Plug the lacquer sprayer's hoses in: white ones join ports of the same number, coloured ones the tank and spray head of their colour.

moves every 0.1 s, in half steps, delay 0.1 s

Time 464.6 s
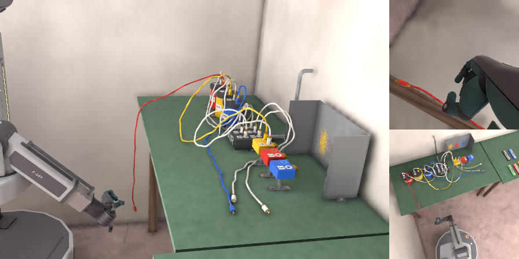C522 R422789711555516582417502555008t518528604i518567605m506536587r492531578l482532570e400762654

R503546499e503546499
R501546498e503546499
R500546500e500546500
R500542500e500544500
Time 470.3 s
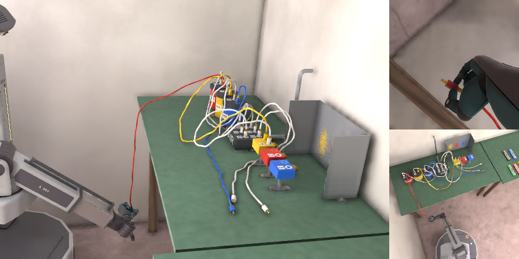C522 R436815733549503587413515548000t518536604i519559604m506532575r492528568l483530560e417790672

Rm500501498r500500498l501501499
R499500497
hold
Ri501495497r500501498
R500496487500502500500t501506497i501492495l500500501
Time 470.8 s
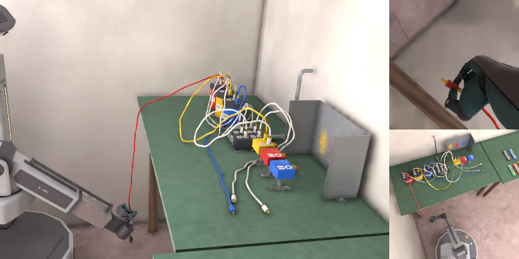C522 R436815732549503587413515548000t518536604i519559604m506533573r492528567l484531559e416790671

R499486466501504503500t501510495i502488493
R499476444501508507500t501511494i502488492m500500499r499500497l501500500
R499470426500512509500i503487492m500500498l501500499
R501466418500514509500t501512494
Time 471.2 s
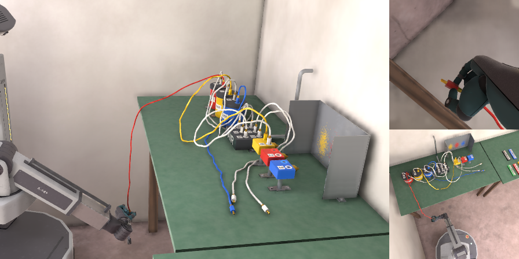C522 R436812723552504585415513552000t518536604i522558604m507533572r492529566l483531558e413785661

R504464417502516510500t502512493m500500498r500500497l500500499
R506462413504516511500i502488493
R508462412504514511500
R509462415504514511500
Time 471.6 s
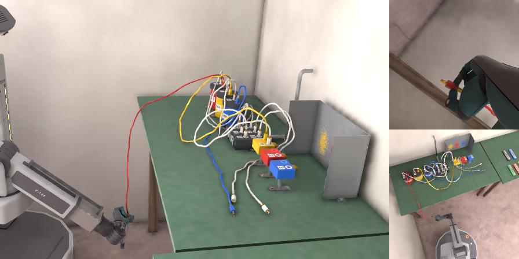C522 R437804704561508579421506561000t518536604i519558604m507533570r492529564l483531557e408778646

R511460416502514510500
R511458416502514510500
R511458416504514511500
R512456419503512508500
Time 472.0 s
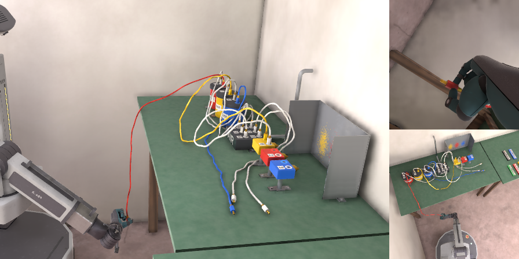C522 R439795686568512573427499568000t518536604i520558604m507533570r492529564l483531556e405771632

R514452420504512506500
R512448423502512505500
R512444423502510505500
R511442425500508504500
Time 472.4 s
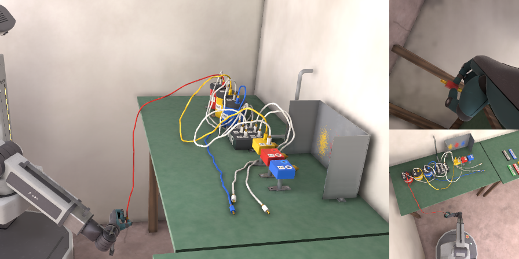C522 R442785669573514567433495574000t518536604i520558604m507533570r492529564l483531556e404761619

R510442427501508503500
R510438431499508502500
R510436431498508499500
R509436433498508499500
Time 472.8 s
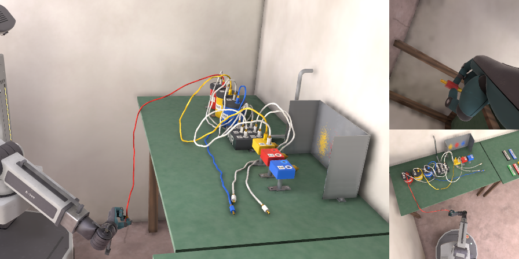C522 R444772653576517563437494578000t518536604i520558604m507533570r492529564l483531556e403749608

R509434433498508499500
R510434436496508498500
R509436437496508496500
R508444444496508496500
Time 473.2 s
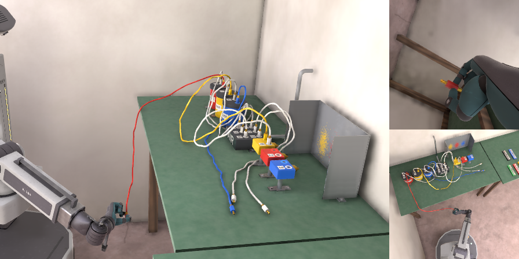C522 R446757638580518558442497581000t518536604i520558604m507533570r492529564l483531556e402737598

R506452452497506496500
R505468469499504497500
R503486486
hold
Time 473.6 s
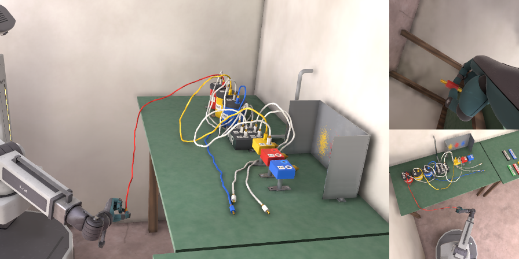C522 R447748629582517555445500583000t518536604i520558604m507533570r492529564l483531556e401731592

hold
Rt503512493
hold
R502502501
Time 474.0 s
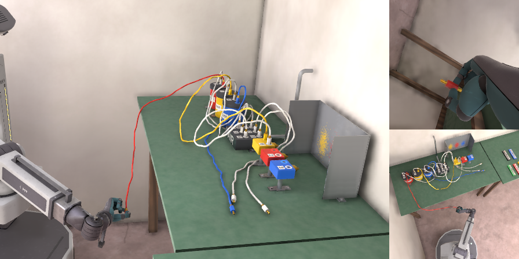C522 R447748630582517554445500583000t518536604i520558604m507533570r492529564l483531556e401731592

hold
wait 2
R500502500
hold
hold
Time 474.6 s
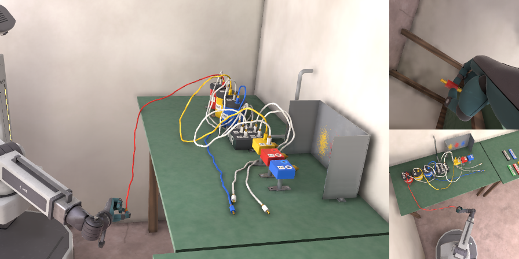C522 R447749630582517554445500583000t519536604i520558604m507533570r492529564l483531556e401731593

R502498501
R502492501
R500486500e500486500
R501480498e500478500
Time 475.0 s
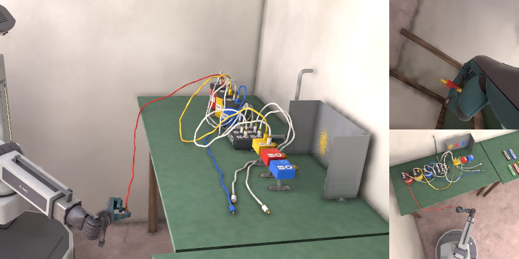C522 R447747630582517554445500583000t519536604i520558604m507533570r492529564l483531556e401730593

R501474498e500474500
R500470500e500468500
R500464500e499462502
R500456500e500454500
